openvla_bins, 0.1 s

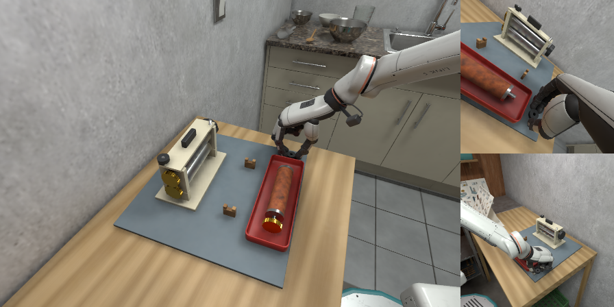R 192 -6 754, 0 74 67, -94 -23 26, 22, tips 21 42 177, 34 85 178, 9 85 178, -14 57 94, -30 55 85. Base. Camera 532, 0 -74 -67

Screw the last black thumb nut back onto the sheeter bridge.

127 122 123 128 128 128 9 128 129 128 128 128 128 128 128 128 128 128 127 128 128 127 128 128 128
